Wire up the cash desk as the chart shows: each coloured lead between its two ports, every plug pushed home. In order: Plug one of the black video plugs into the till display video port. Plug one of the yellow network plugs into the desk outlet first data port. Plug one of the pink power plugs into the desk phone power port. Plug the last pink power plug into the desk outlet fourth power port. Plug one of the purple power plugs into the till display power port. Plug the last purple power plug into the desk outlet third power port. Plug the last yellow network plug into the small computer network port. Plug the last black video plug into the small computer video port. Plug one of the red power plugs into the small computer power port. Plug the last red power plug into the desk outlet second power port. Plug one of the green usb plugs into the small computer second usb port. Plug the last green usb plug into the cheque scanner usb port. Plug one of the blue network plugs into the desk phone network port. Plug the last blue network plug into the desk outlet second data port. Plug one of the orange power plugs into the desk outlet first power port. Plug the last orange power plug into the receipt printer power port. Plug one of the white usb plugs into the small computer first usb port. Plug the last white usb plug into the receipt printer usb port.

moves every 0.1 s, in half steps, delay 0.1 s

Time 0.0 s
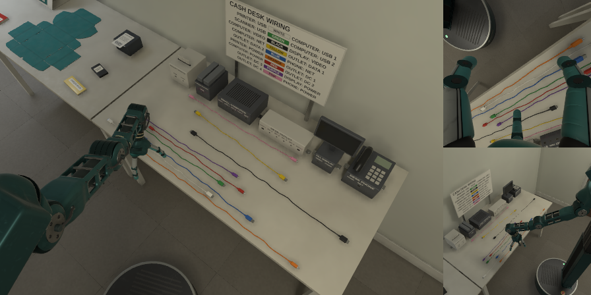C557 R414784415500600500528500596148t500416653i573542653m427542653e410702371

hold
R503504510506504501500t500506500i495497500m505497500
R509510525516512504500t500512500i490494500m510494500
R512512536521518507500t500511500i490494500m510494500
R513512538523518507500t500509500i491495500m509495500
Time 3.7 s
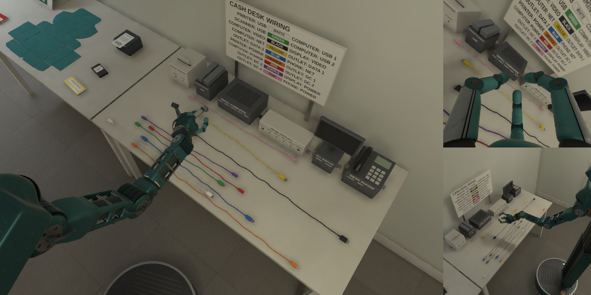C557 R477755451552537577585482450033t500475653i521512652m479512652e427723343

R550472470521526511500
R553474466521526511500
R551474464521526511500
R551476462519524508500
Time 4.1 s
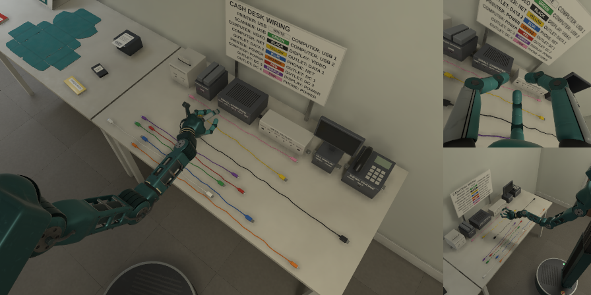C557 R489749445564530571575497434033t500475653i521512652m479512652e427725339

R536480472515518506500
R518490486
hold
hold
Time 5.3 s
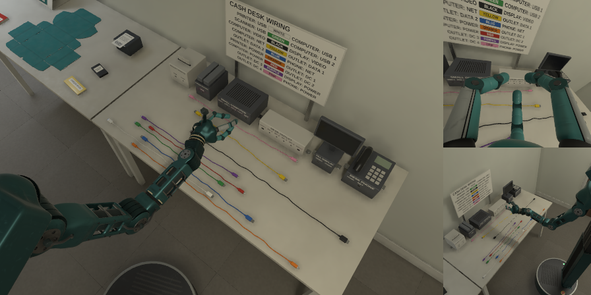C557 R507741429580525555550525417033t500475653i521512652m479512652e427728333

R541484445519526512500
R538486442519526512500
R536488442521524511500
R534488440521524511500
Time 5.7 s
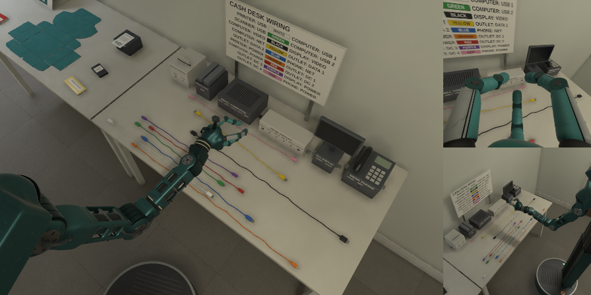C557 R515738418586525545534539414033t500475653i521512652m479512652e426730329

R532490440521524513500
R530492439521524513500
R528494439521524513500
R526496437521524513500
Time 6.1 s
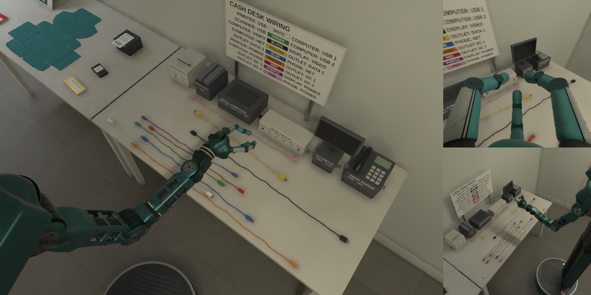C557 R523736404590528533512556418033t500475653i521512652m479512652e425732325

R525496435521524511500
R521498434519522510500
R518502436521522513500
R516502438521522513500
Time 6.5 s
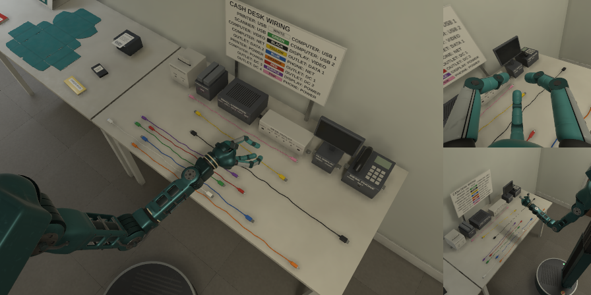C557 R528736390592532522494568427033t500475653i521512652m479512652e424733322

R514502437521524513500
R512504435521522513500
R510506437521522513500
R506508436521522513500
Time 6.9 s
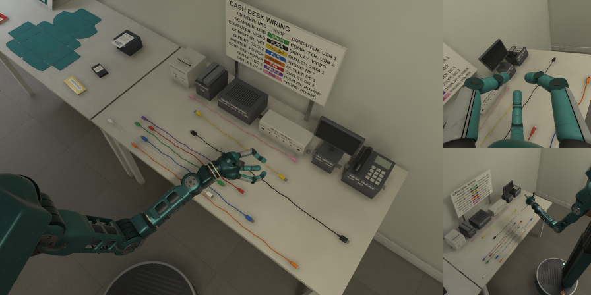C557 R531737376591538513476577441033t500475653i521512652m479512652e422734318

R504508438521522513500
R504510438521522513500
R500512439521522513500
R497514441521522513500
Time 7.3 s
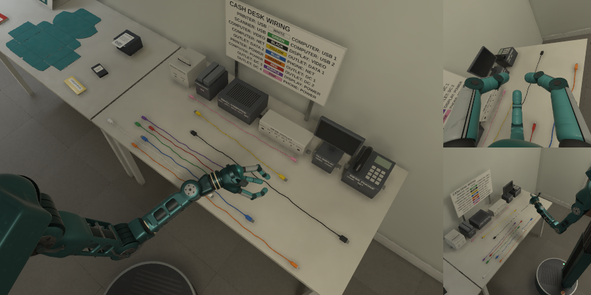C557 R532739363589546505460582458033t500475653i521512652m479512652e420736315

R495514443521520513500
R493514445521520513500
R491516446521520513500
R490516448521520513500
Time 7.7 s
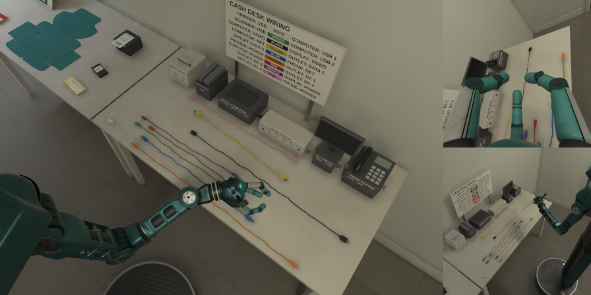C557 R531742352585553501449583475033t500475653i521512652m479512652e417737312

R488518448519520512500
R486518450520520515500
R482518453520520515500
R482518455521520513500
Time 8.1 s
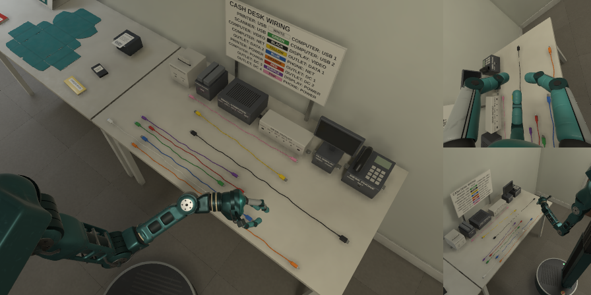C557 R528747339578562498438578498033t500475653i521512652m479512652e415737310

R479520457521518513500
R479520459521518513500
R477520461521518513500
R475518462521518513500
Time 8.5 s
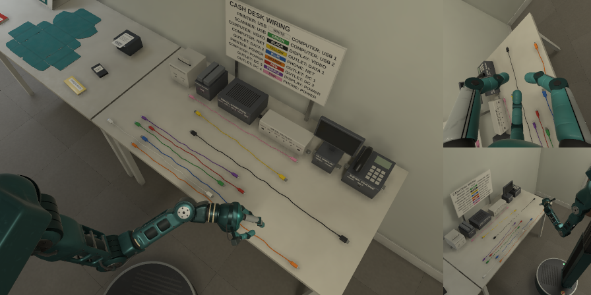C557 R523751330572569498432571519033t500475653i521512652m479512652e412738307

R472518464518518514500
R474520470518516514500
R484512482511510507500
R495504493504504502500
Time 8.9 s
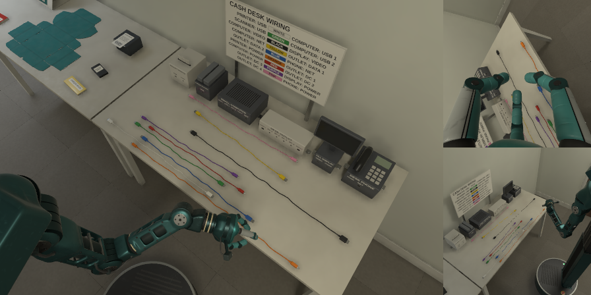C557 R517755324565576500429560536033t500475653i521512652m479512652e409738305

hold
hold
hold
B501500499
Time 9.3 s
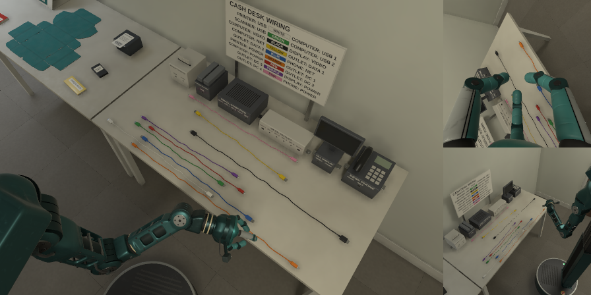C557 R517755323565576500429560537033t500475653i521512652m479512652e409738305

B509500490
B523499472
R501502504 B538498454
R505504509 B549498443
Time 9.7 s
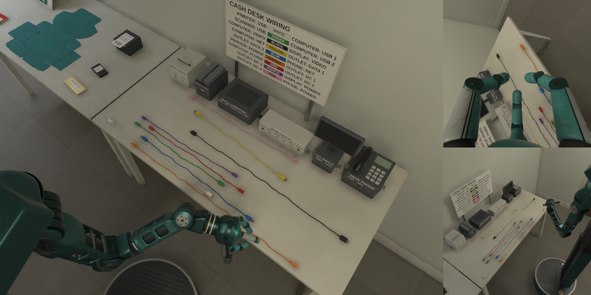C557 R519755322565576498431560540033t500475653i521512652m479512652e411738308

B553497440
R503502504500502500500 B550497442
R501500496 B539498454
B524499473
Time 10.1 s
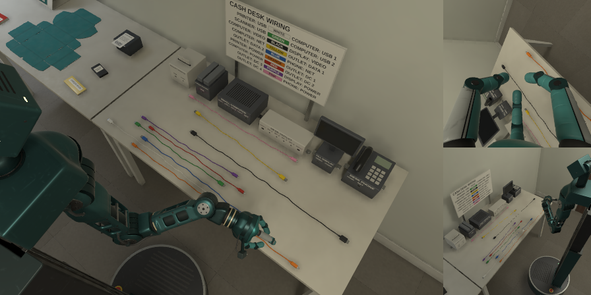C557 R534756321563576485439560552033t500475653i521512652m479512652e422738325

B510500490
R493496495 B509500497
B519500496
B532500492
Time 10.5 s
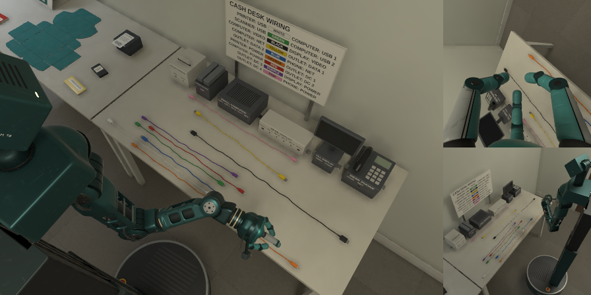C557 R537755320563576483442560555033t500475653i521512652m479512652e427738330

B543499490
B553499487
B560499486
B564499485
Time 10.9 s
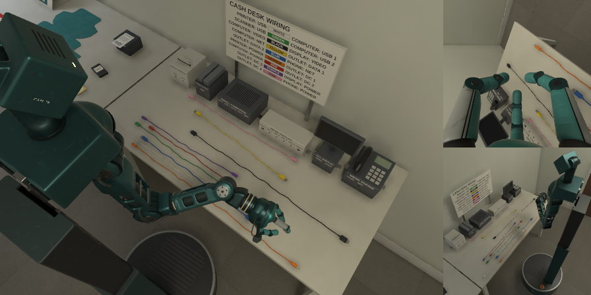C557 R548756333562576481443560556033t500475653i521512652m479512652e437738344

B567499484
B568499484
B565499484
B561499485
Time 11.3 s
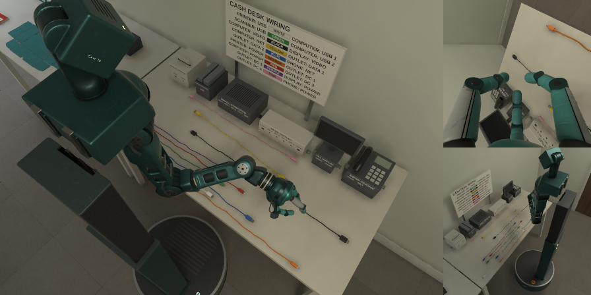C557 R563755350561576478446560559033t500475653i521512652m479512652e453738366

B554499487
B546499489
B536500492
B524500495
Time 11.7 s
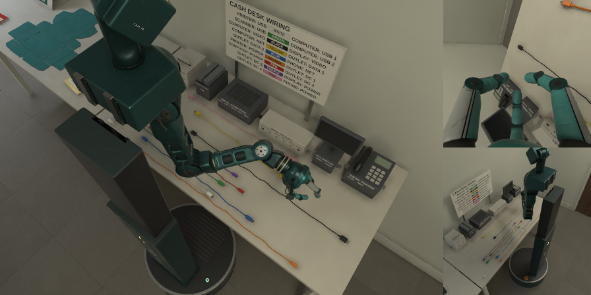C557 R577756363560576475448560561033t500475653i521512652m479512652e468738384

B511500497
hold
hold
hold
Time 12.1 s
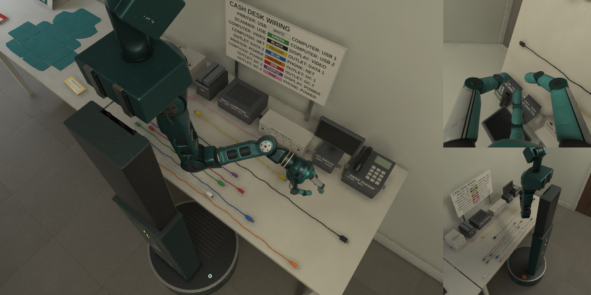C557 R579756366560576475449560561033t500475653i521512652m479512652e472738389

hold
hold
hold
hold
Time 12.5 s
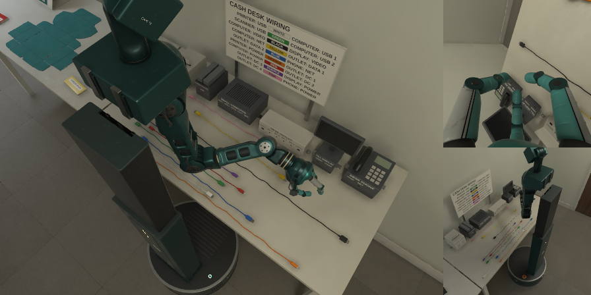C557 R579755365560576475449560561033t500475653i521512652m479512652e472738389

hold
hold
hold
R514482498492500499500
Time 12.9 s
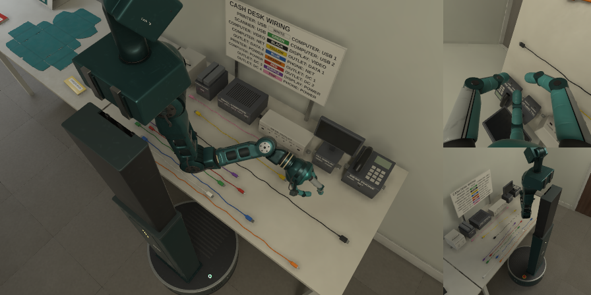C557 R579755365560576475449560561033t500475653i521512652m479512652e472738389

R531462494484502500500
R543444491480502501500
R548438490478504501500
R550434488476504501500
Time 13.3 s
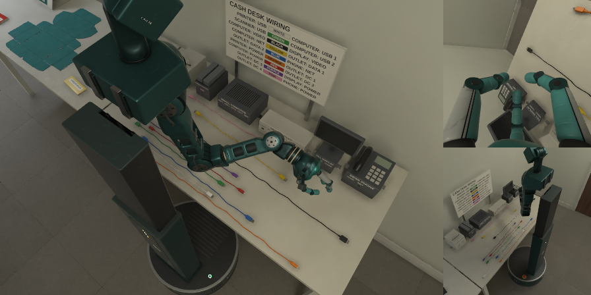C557 R586747363559573466449567555033t500475653i521512652m479512652e478737389

R550436488477506503500
R543444491481506504500
R533458494485504504500
R517476496490502501500
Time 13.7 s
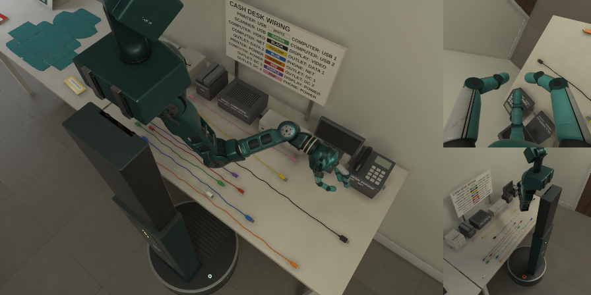C557 R595734361556568453450573546033t500475653i521512652m479512652e492734391

hold
hold
hold
hold
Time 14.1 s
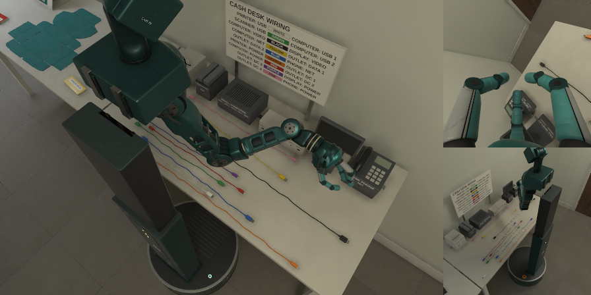C557 R596732360556567450450575544033t500475653i521512652m479512652e495733391

R502506500
R502516500e502516500
R500528500e502530500
R500538500e502540500
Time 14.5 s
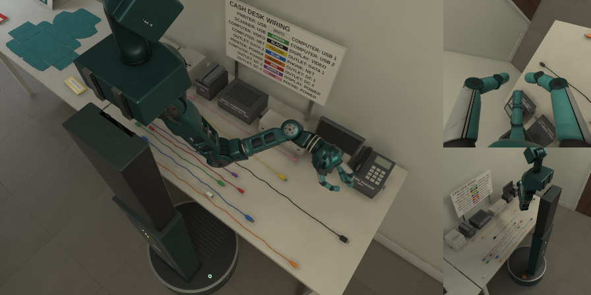C557 R597735360556567451450575544033t500475653i521512652m479512652e495734391

R500546500e500542500
R500554500e498544500
R500548500e498542500
R500542500e500542500
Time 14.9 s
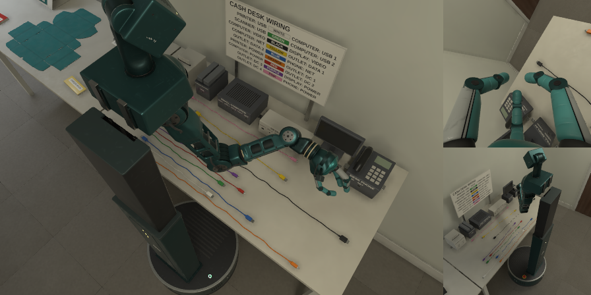C557 R597743360556567451450575544033t500475653i521512652m479512652e495742391

R498540500e502542500
R498542500e500542500
R500542500e502540500
R500542500e502540500
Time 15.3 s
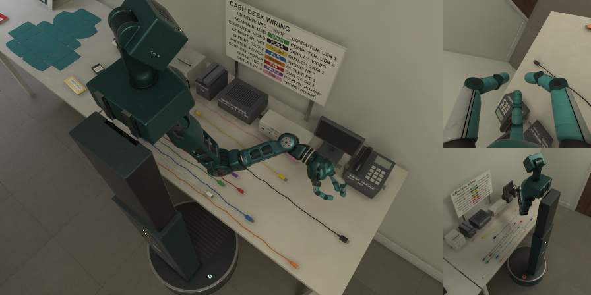C557 R597754360556567451450575544033t500475653i521512652m479512652e494751391

R500540500e502540500
R500540500e502540500
R500540502e502540500
R500542502e502542500
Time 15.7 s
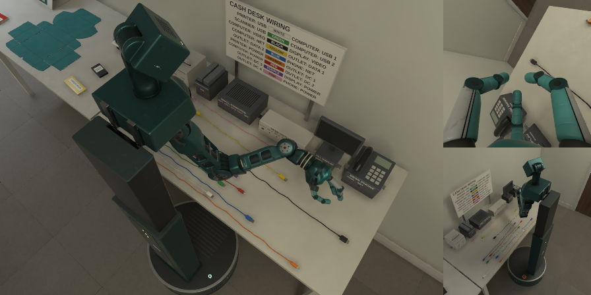C557 R597761360556567451450575544033t500475653i521512652m479512652e494760391

R500540500e502542500
R500540500e502542500
R500542500e502542500
R500544500e500542500
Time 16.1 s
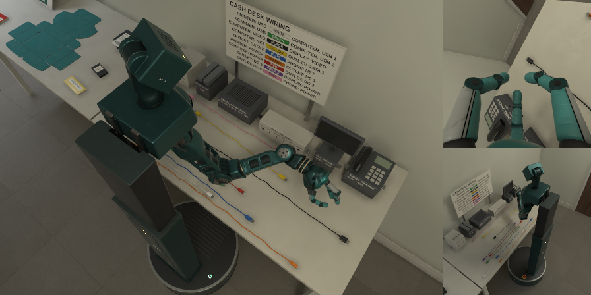C557 R597771360556567451450575544033t500475653i521512652m479512652e495769391

R500540500e502542500
R498532500e504542501
R500522500e506534501
R500512500
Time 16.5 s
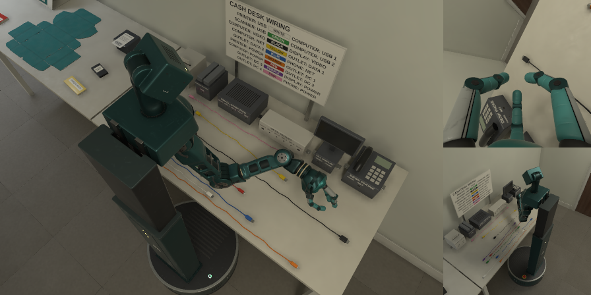C557 R597779360556567450450575544033t500475653i521512652m479512652e495778391

hold
hold
hold
hold
R500524500
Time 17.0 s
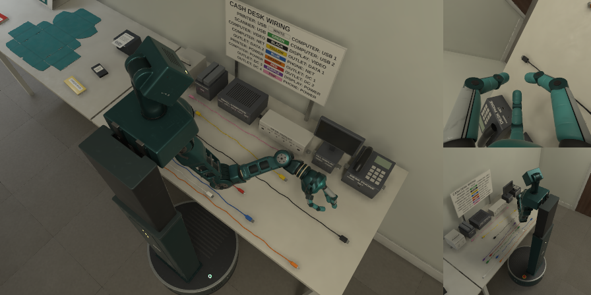C557 R597780360556567451450575544033t500475653i521512652m479512652e495780391

R500546500502500502500
R498538500
hold
hold
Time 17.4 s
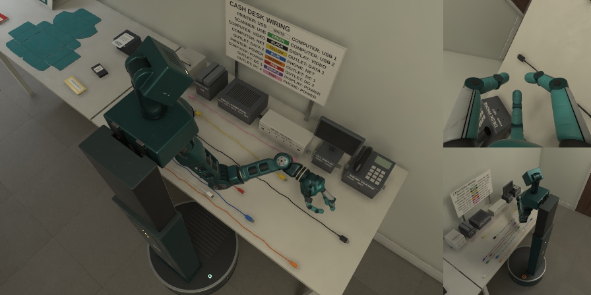C557 R597786360555568451449574545033t500475653i521512652m479512652e493781391

hold
hold
R516516484
R532532468
R544546455500498500500
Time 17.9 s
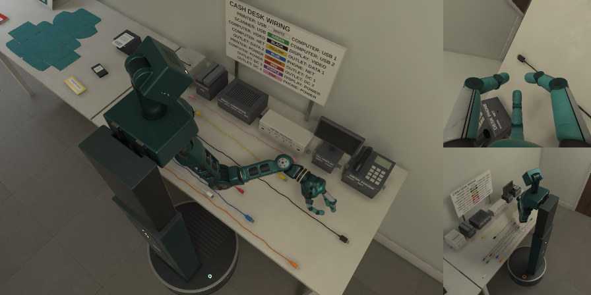C557 R599788358555568451449574545033t500475653i521512652m479512652e494781391

R547550450
R549554446
R551554446500498498500
R549556448
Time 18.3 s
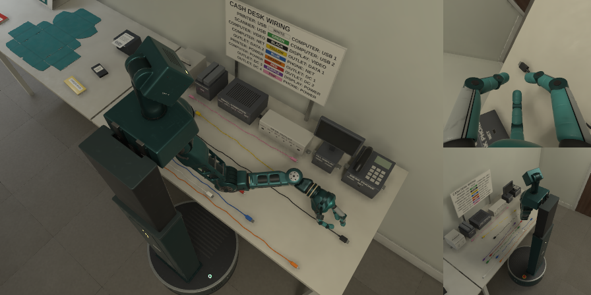C557 R607798349555568451449574544033t500475653i521512652m479512652e501778387

R544558453500498500500
R532558468500498500500
R518552484
R505536495
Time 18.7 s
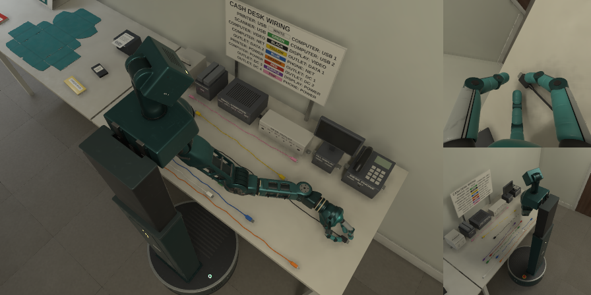C557 R617811339556567452448574544033t500475653i521512652m479512652e511771383

R500520498
R500510500
R498510500t500504499i498499500m502499500
Rt500509499i493496500m507496500
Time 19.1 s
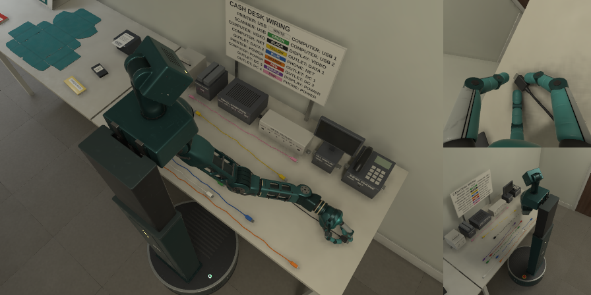C557 R618814339557567452449574543032t500475653i521512652m479512652e513769382

R500512500t500513500i490494501m510494501
Rt500510500i491495500m509495500
R498512502t500500498i497498497m503498497
R498514500t500502496i490494492m510494492
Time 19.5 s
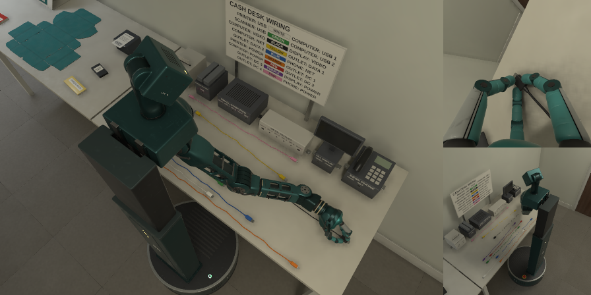C557 R618815339557567452449575543016t500488652i516509654m484509654e514769382

R498514500t500503496i489493492m512493492
Rt500508495i484491490m516491490
Rt500507496i482490489m518489489
hold
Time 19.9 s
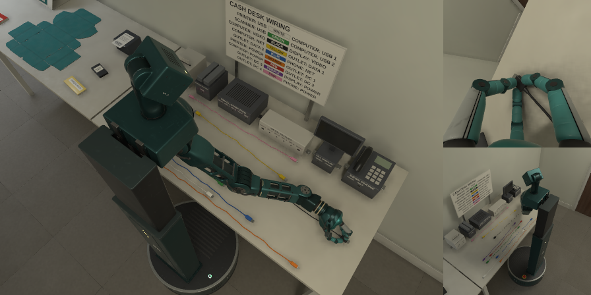C557 R618815339557567452449575543012t500492647i515509651m485509651e514769382

Ri482490489
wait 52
R498504502
R498494502
R498478500
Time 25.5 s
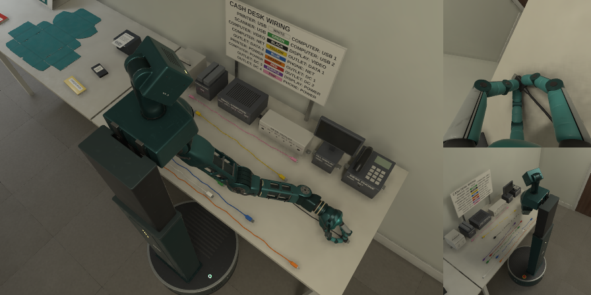C557 R618815339557567452449574543010t500495645i515509651m485509651e514769382

R500462500
R498446500498498498500
R498438504499494494500
R492446513498486488500
